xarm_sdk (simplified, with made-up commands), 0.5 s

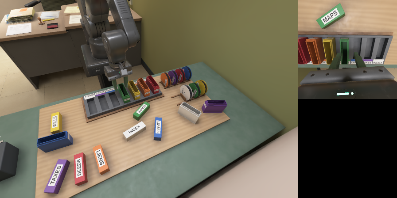R 455 5 115, 0 0 -100, 12 -99 0, 43. Base. Camera 942 -90 575, -59 31 -75, 42 91 4
arm.set_servo_cartesian([454.9, 5.3, 114.8, 179.8, 0.0, 6.7])
arm.set_gripper_position(332)
base.move(0.0, 0.0, 0.0)

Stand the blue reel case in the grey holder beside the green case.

arm.set_servo_cartesian([489.5, -74.2, 126.1, 180.1, 0.1, 27.8])
arm.set_gripper_position(386)
base.move(0.0, 0.1, 0.0)
